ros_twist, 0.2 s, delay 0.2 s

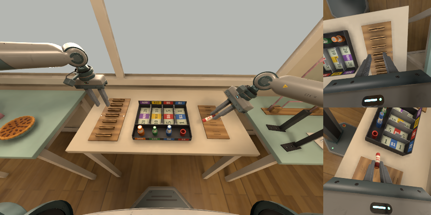R 515 -294 116, 2 47 -88, 98 19 12, 19. L 555 324 168, 0 0 -100, 1 100 0, 44. Base. Head 0 47. Camera 135 0 586, 68 0 -73, 0 -100 0

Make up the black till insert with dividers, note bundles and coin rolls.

right_twist: {linear: {x: -0.041, y: 0.121, z: 0.025}, angular: {x: -0.66, y: -0.22, z: 0.25}}
right_gripper: {position: 0.000}
left_twist: {linear: {x: 0.001, y: 0.002, z: -0.001}, angular: {x: 0.00, y: 0.00, z: 0.00}}
left_gripper: {position: 0.044}
cmd_vel: {linear: {x: 0.000, y: 0.000}, angular: {z: 0.00}}
head: {pan: 0.00, tilt: 0.00}
